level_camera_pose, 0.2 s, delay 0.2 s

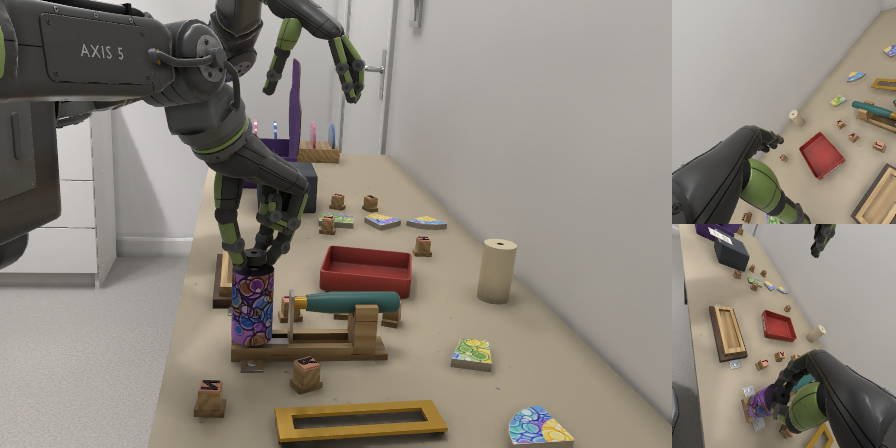R -73 240 644, -1 100 0, 67 1 74, 18, tips 15 30 124, 24 62 125, 6 64 125, -10 42 56, -22 42 51. L -29 96 914, 0 100 0, -98 0 19, 96, tips 15 12 123, 21 -106 124, 4 -106 125, -13 -107 122, -28 -104 102. Base. Camera 358, 2 30 95, 100 -6 0
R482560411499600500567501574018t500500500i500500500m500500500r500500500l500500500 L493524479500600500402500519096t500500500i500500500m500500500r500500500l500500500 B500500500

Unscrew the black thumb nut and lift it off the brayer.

R482560411499600499500501600003t499518494i499493498m500490496
